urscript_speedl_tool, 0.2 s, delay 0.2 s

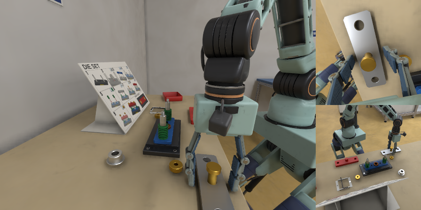R 116 248 247, 0 100 0, -99 0 16, 75. Base. Camera 272, 0 30 95, 100 1 0

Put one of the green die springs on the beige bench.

speedl(in_tool([-0.017, 0.042, -0.181, -0.02, 0.00, 0.00]), a=5)
rq_move(158)
set_base([0.000, 0.000, 0.00])
